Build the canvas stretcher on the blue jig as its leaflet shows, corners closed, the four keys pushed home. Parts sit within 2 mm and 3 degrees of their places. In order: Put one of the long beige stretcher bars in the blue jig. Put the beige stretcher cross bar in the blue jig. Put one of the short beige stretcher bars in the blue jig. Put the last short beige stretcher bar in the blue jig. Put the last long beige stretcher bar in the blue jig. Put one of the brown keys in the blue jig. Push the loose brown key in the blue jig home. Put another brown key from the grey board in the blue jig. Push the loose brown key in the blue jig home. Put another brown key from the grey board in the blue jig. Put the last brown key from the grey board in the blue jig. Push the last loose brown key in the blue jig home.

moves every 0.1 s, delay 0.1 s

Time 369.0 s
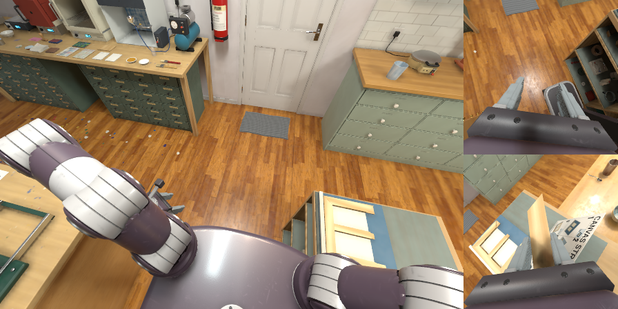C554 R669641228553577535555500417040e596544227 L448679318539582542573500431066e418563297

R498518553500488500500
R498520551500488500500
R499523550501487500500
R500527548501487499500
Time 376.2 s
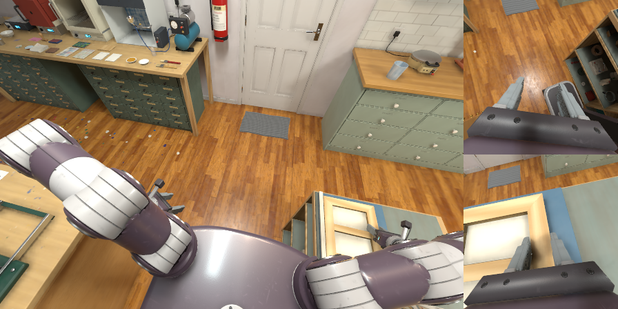C554 R668722303515577562597500476040e633613262 L448680318539582542573500431066e418564297

hold
hold
R500491500
R500479499
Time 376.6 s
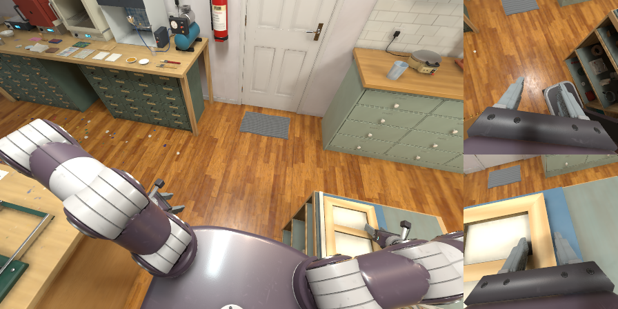C554 R667722303515577562597500476054e633613262 L448680318539582542573500431066e418564297

R500471496500502500506
R502470491500505501500
R504475483500510501500
R507482475500514500500
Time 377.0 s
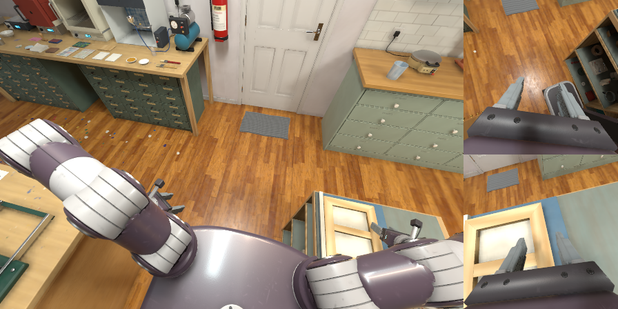C554 R668710300519577561595501470060e633602261 L448680318539582542573500431066e418564297

R509487470499517500500
R510489468499518501500
R509491469499518501500
R509493469499517501500
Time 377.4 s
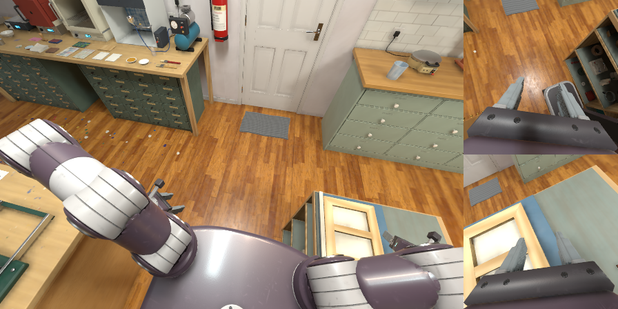C554 R672705287533578554584501446060e631594255 L448680318539582542573500431066e418564297

R509494468499518501500
R509495469499518500500
R508496470499517500500
R508497471499516501500
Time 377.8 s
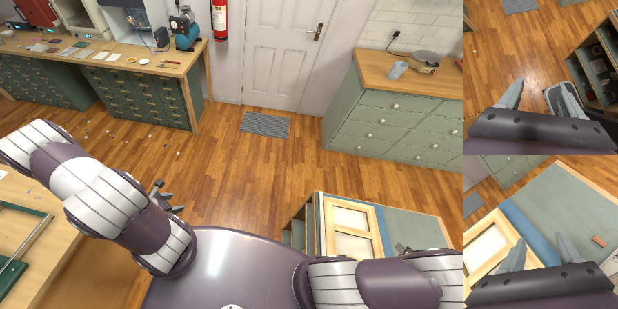C554 R676702273546578542567501426060e630590249 L448680318539582542573500431066e418564297

R507498476499513501500
R504498484499509500500
R502498491499506500500
hold
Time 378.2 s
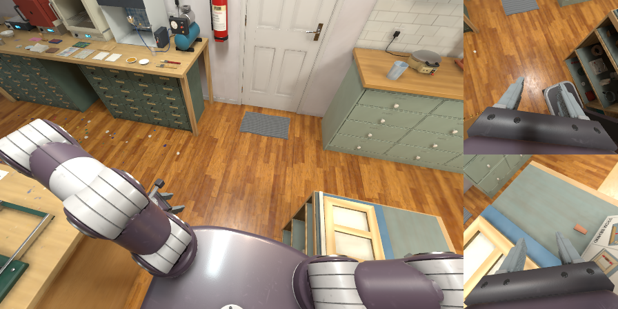C554 R679702264551579533553501415060e629589246 L448680318539582542573500431066e418564297

hold
hold
hold
B503500500
B512500500
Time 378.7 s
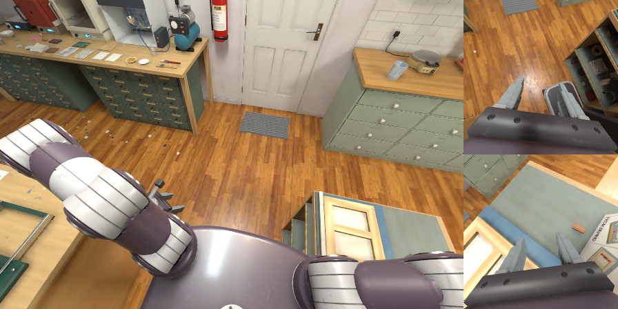C554 R679702264552580532552500415060e629589246 L448680318539582542573500431066e418564297

B524499500
B536499501
B546499501
B554499501
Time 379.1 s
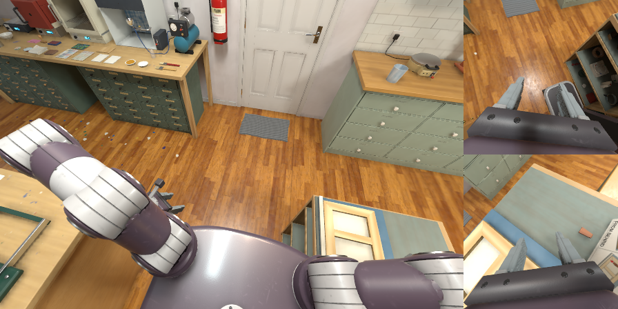C554 R679701265552579532552501415060e630589249 L448679319540582542573500431066e419564300

B559499501
B561499501
B561498500
B558498500
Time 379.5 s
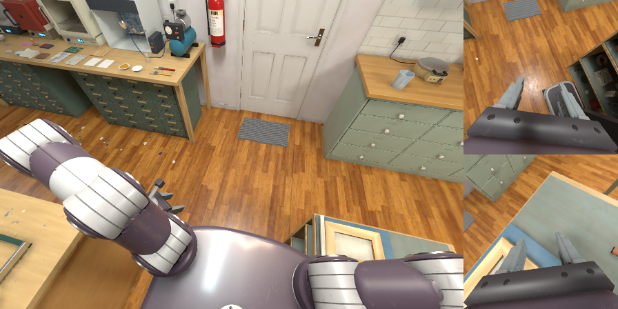C554 R679702264551580532552500415060e629589246 L448680318539582542573500431066e418564297

B552499501
B544499501
B534499500
B522500500
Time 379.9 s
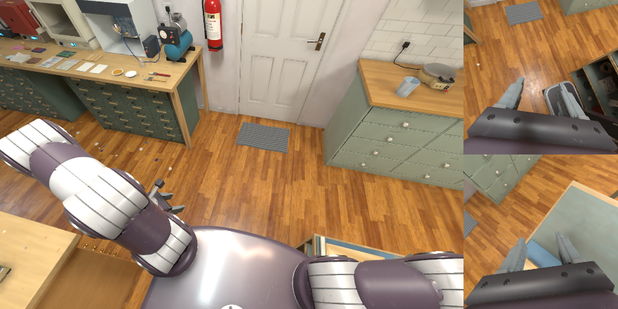C554 R679702263551580532552500415060e629589244 L448680317539582541573500431066e418564295

R499498496 B510500500
hold
hold
hold
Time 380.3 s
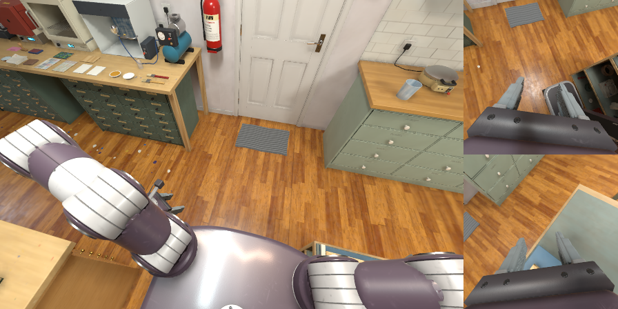C554 R679702263552580532552500415060e629589244 L448680317540582542573500431066e418564295

hold
hold
hold
hold
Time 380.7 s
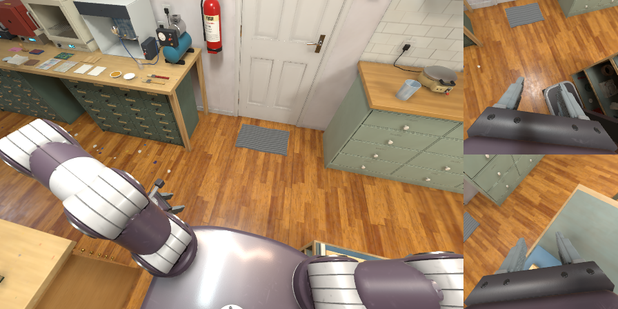C554 R679702264551580532552500415060e629589246 L448680318539582542573500431066e418564297

hold
R501500485500504500500
R502501469500508500500
R503503456500511500500
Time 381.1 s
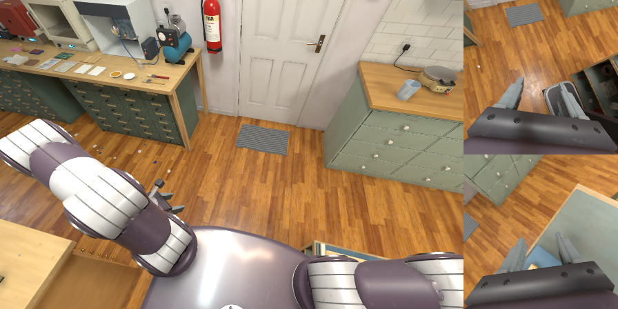C554 R679702261552580531550500413060e629589244 L448680318539582542573500431066e418564297

R505504448499513501500
R505505444499515501500
R505505444499515500500
R504507444499515501500
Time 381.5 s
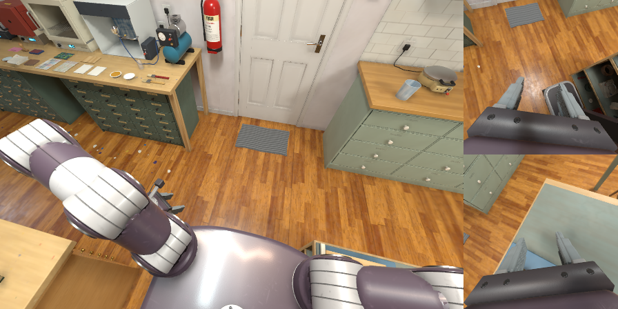C554 R681704240556580520533501406060e628591233 L448680318540582542573500431066e418564297

R504507445499515501500
R504509444499515500500
R504509444499515500500
R504510444499514501500
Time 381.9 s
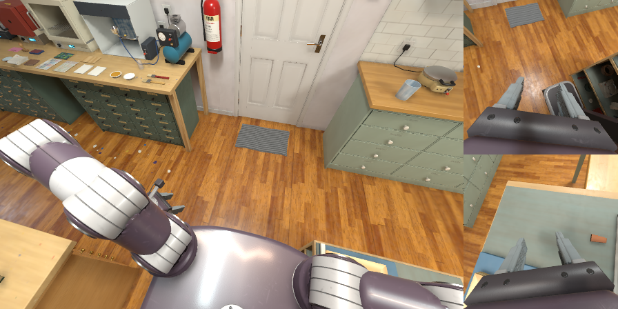C554 R683708216559581507511501401060e626596220 L448680318540582542573500431066e418564297

R503510446500514501500
R503511448500514500500
R503510452499513500500
R503508463499510501500
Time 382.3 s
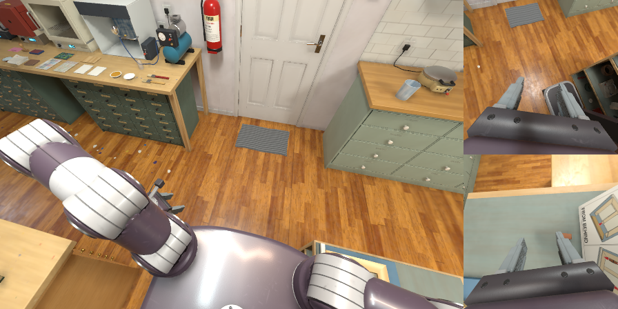C554 R685713192558581495490501400060e624603210 L448679318540582542573500431066e418564297

R502505474499507501500
R501503484499505500500
R501501492
hold
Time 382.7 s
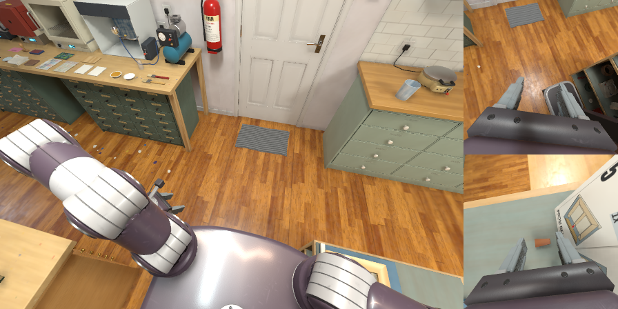C554 R685716180556582489479501402060e623609206 L448679318540582542573500431066e418564297

hold
hold
hold
hold
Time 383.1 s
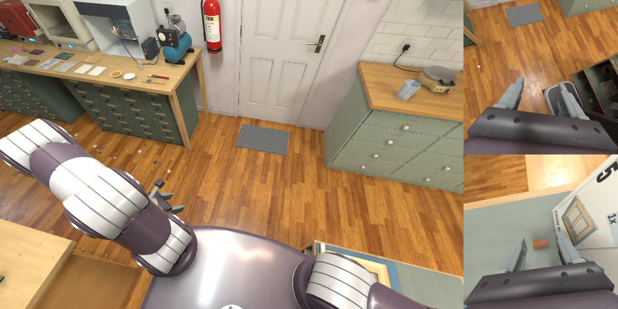C554 R686716178556582488478500402060e623609205 L448679318539582542573500431066e418564297

hold
hold
R500499502
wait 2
R499499501
hold
R500500501500501500487
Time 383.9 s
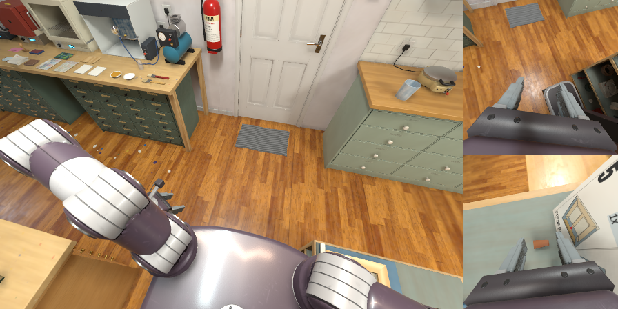C554 R686717179556582488478500402060e623609205 L448679318539582542573500431066e418564297

R502507502
R504515503500501500500
R504519502499501500500
R502519502
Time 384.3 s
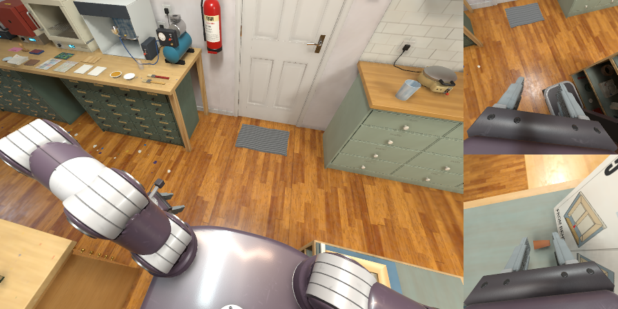C554 R687720179556582487477500403047e623613206 L448680318540582542573500431066e419564297

R501514501
R500508500
hold
hold
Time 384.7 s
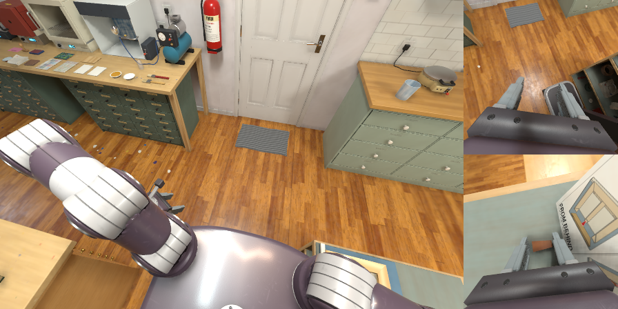C554 R687727180556582486477500403047e623621207 L448679318539582542573500431066e418564297

hold
R500499501500500500460
R500499501500500500460
R499500501500500500460
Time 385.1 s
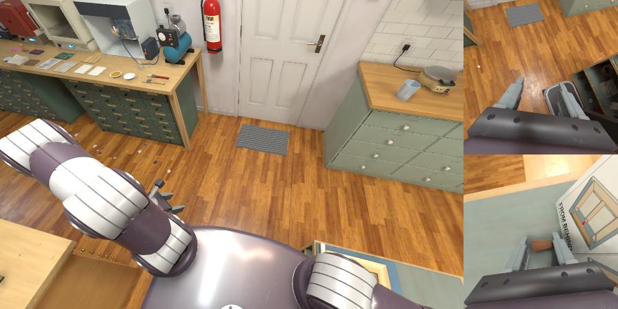C554 R687727180556582486477500403045e623621207 L448680318539582542573500431066e418564297

R499499501500500500490
R499499500500500500490
R500499500500500500490
hold
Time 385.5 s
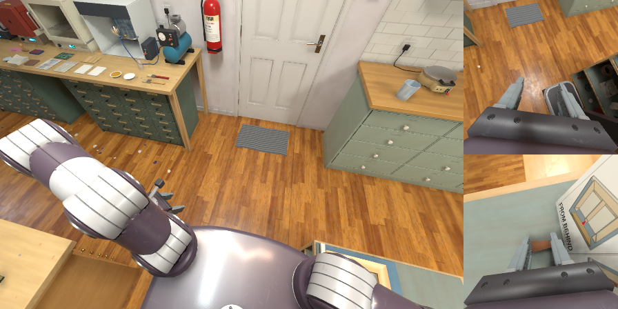C554 R687727180556582487477500403039e623621207 L448680318539582542573500431066e418564297

hold
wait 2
R499486501
R498474504500499500500
R494471513500496500500
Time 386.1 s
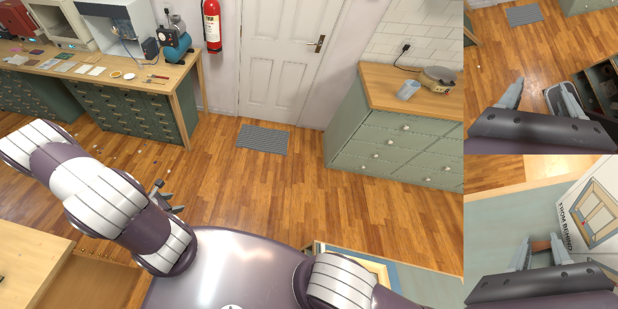C554 R687725180556582486477500403039e623619207 L448679318539582542573500431066e418564297

R490474523500492500500
R486480535500487500500
R483484545500483501500e502472508 Le501500500
R481486548501481501500
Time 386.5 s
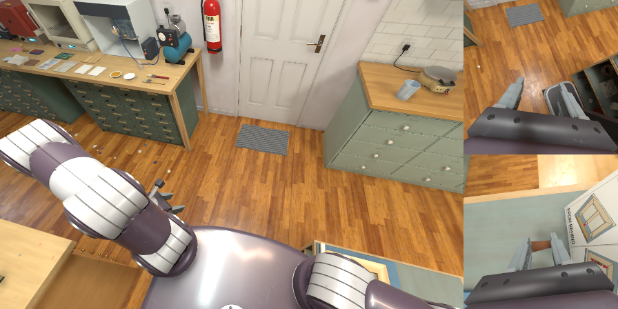C554 R684714189557582492488499401039e623605209 L448680318539582542573500431066e418564297

R481487549501481500500
R480487550501481500500
R480487549501481500500
R480487549501481500500
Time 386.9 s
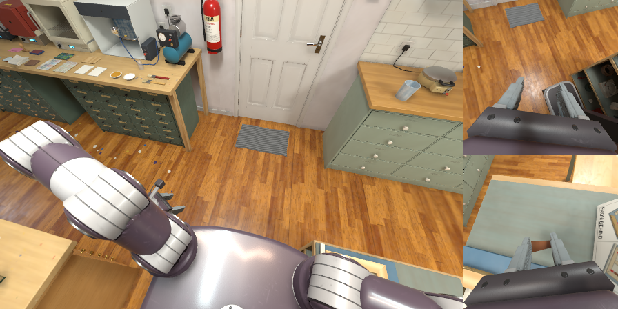C554 R676709209557582508516499401039e623595214 L448680318540582542573500431066e419564297

R480487549501481500500
R479488549501481501500
R479489549500480501500
R479489549500480500500
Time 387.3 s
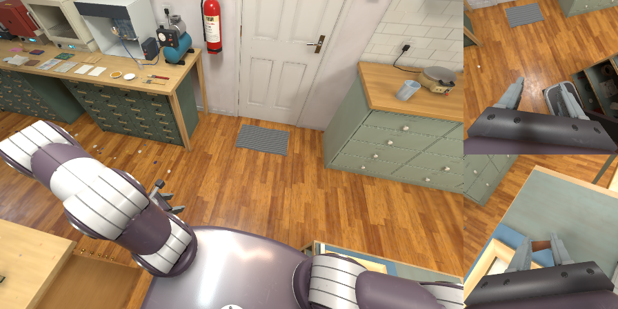C554 R668703230552582524542499409039e623588222 L448680318539582542573500431066e419564297

R479490548501481500500
R479492549501481501500
R479493548501481500500
R478494548501481500500
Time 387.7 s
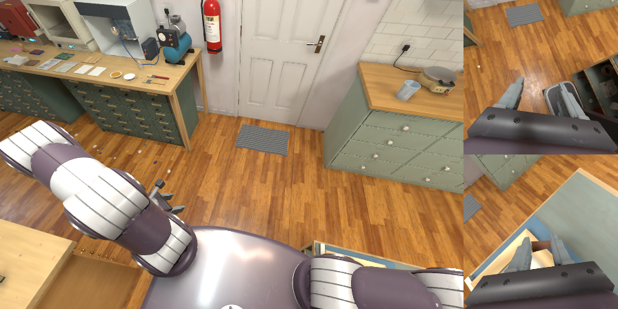C554 R659699250543582537566499425039e623583231 L448680318539582542573500431066e419564297

R478495547501481501500
R478496548501481501500
R478496547501481500500
R478498547501481500500
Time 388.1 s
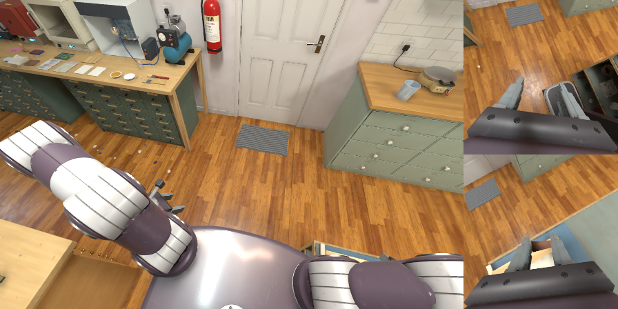C554 R650697271531582548584500446039e624580243 L448680318539582542573500431066e419564297

R478499546501481500500
R478500546500481500500
R477501546500481500500
R477502545501482500500
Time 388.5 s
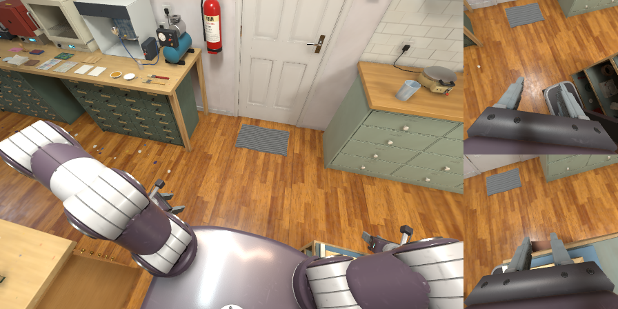C554 R641697291516582554596499472039e623580258 L448680318539582542573500431066e419564297

R478503545501481500500
R478504545500481501500
R477504545500482501500
R478504544501482500500
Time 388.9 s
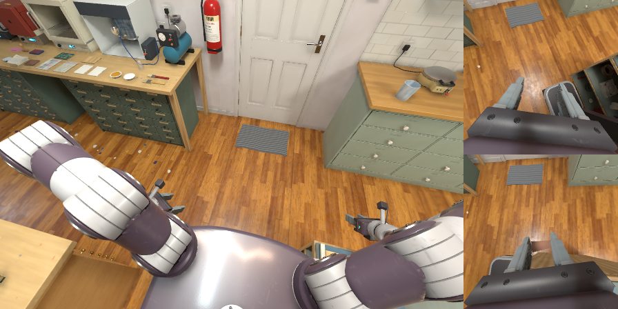C554 R631699311500582557600500500039e620582273 L448680318539582542573500431066e419564297

R477504544501481500500
R478504543501481500500
R479504542501482500500
R479504541500483500500
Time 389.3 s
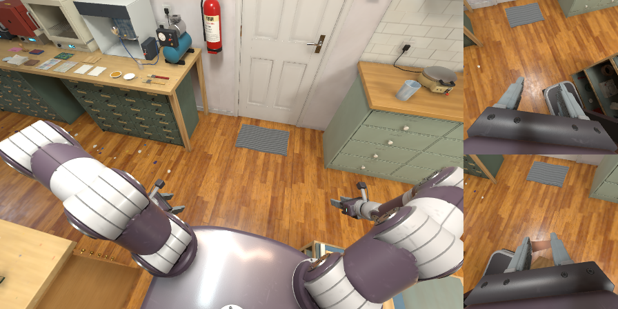C554 R622701330485582555596500527039e616586287 L448680318539582542573500431066e419564296

R481503536500485500500
R486502526501488500500
R492501516501493500500
R496499508501497500500
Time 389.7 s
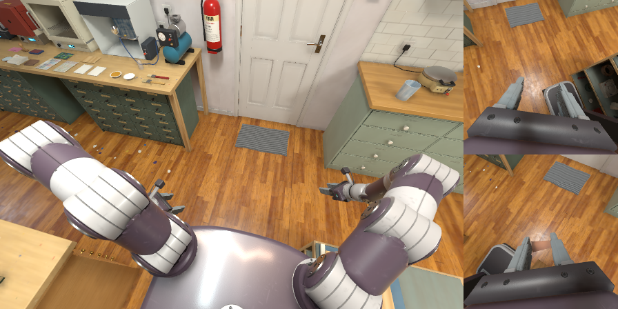C554 R615703345472582550588500548039e611591298 L448681317539582542573500431066e419564296

hold
hold
hold
R500500499
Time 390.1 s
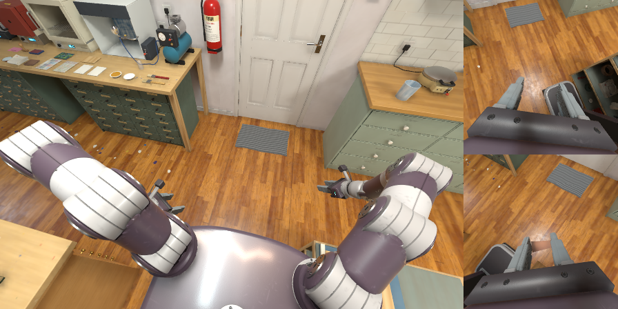C554 R614703347471582550586500551039e610592299 L448680318540582542573500431066e419564296

hold
R500499498
R500499497
hold
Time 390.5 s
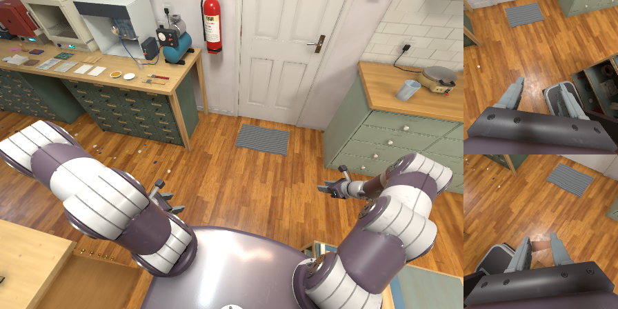C554 R614703347471582550586500551039e610592299 L448680317540582542573500431066e419564296

hold
R500500499
hold
R500499499 B499502496
B494510483
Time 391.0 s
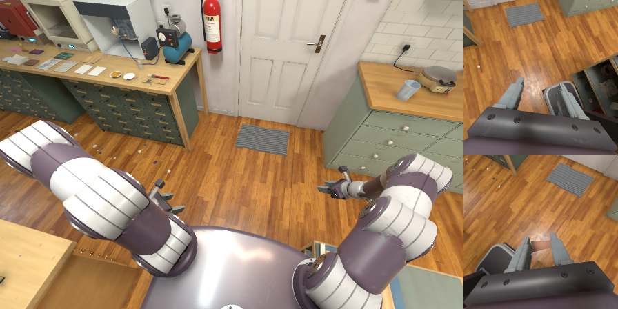C554 R614703347471582550586500551039e611592299 L448680318540582542573500431066e419564296

B488521465
B484529451
B482532447
B484528453
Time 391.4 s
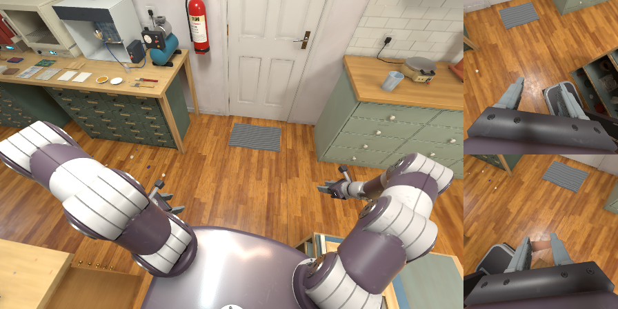C554 R613704346471582550586500551039e609591298 L447680317539582542573500431066e416564295

B489520466
B495509484
B498501490
B496497482
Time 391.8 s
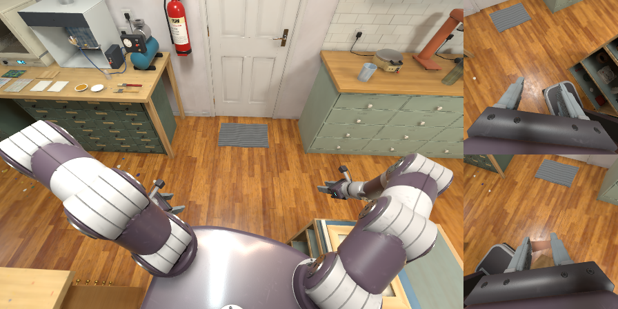C554 R615703347472582550586499550039e613592300 L449681318540582542573500431066e421564297

B491496468
B488495456
B485494446
B482493437
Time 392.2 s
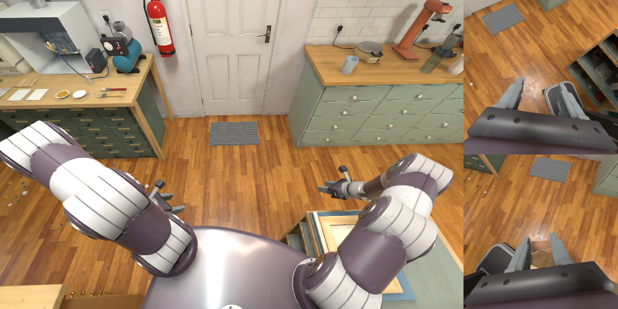C554 R613703346471582550586500551039e610592298 L448680317540582542573500431066e418564295

B481493432
B481493428
B480493426
B481493429
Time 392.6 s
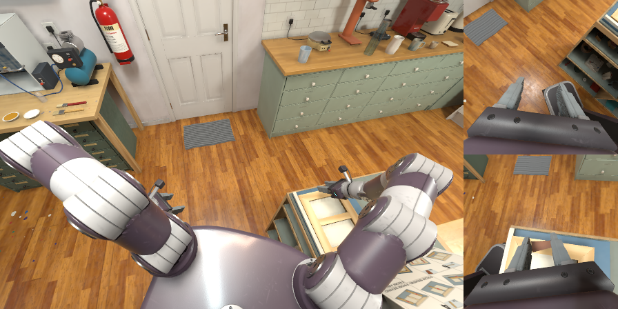C554 R614703347471582550586500551039e610592299 L448680317539582542573500431066e418564296

B482493434
B484494441
B487495451
B490496461
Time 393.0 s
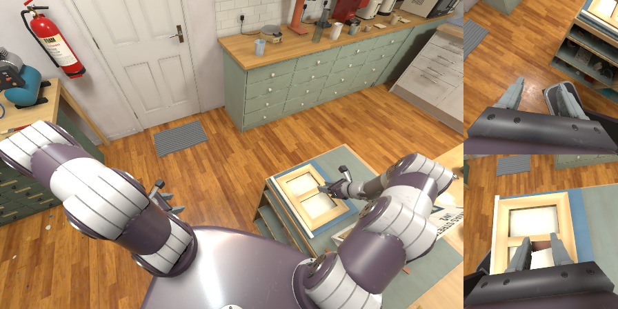C554 R614703347471582550586500551039e610592299 L448680318539582542573500431066e418564297

B493497474
B496498487
hold
hold
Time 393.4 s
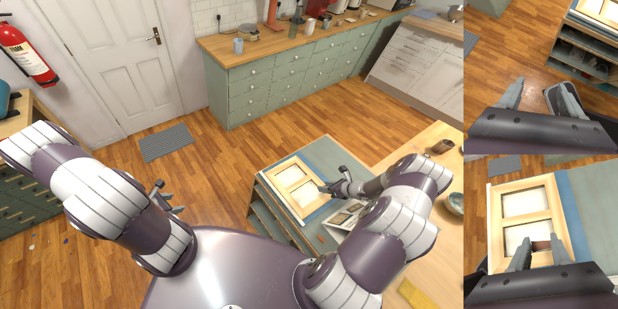C554 R614703347471582550586500551039e610592299 L448680318539582542573500431066e419564297

R499512501 B500500500
R499524501500499500500
R499526500
R499521499
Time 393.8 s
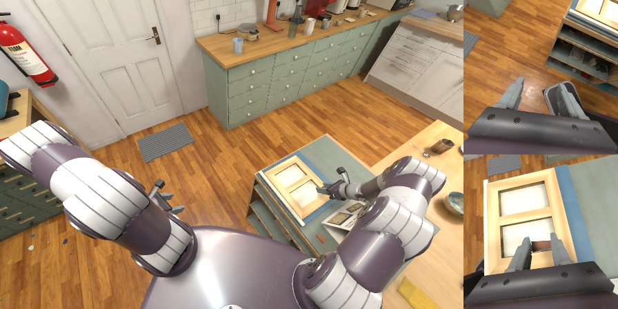C554 R614709347470582549586500551039e611597300 L448681317540582542573500431066e419564296

R499513499
R499507499500500500500
hold
hold
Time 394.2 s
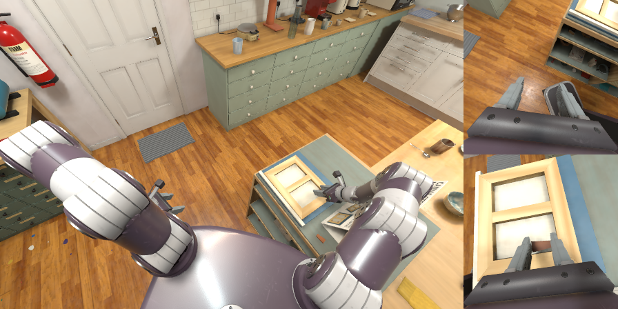C554 R613716347470582549586500552039e611604300 L448680317540582542573500431066e419564296

hold
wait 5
R500498499
hold
hold
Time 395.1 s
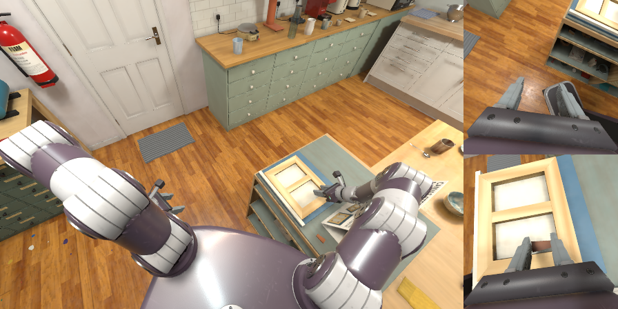C554 R613715347470582549586500552039e611604300 L448680318540582542573500431066e419564296

hold
R499507498
R499514497499499500500
R501514498
R501511499
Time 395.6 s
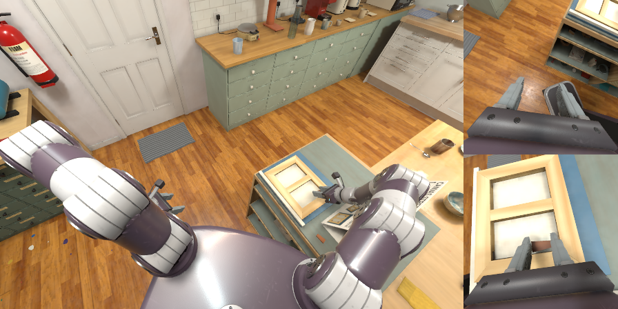C554 R613719347470582548585501552039e612607300 L448680318540582542573500431066e419564296

R501508498
R501505497
R501502498
hold
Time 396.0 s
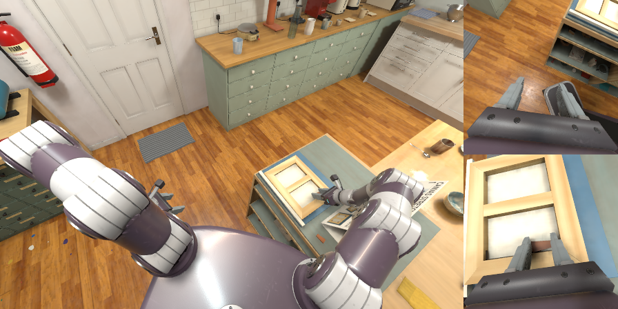C554 R613723346470582548585501552039e612611300 L448680317540582542573500431066e419564296

hold
hold
hold
R500500499500500500514
R500500499500500500506
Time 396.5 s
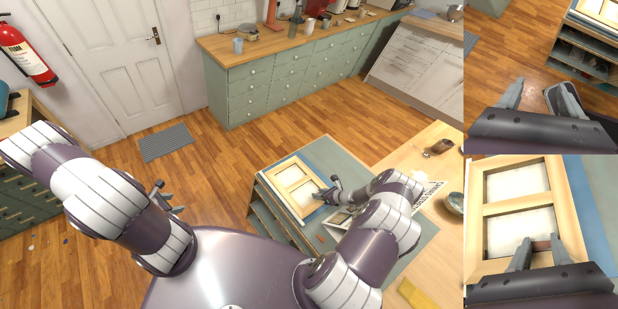C554 R614723346470582548585501552041e612611300 L448680318540582542573500431066e419564296

hold
hold
R499495499
R499489499
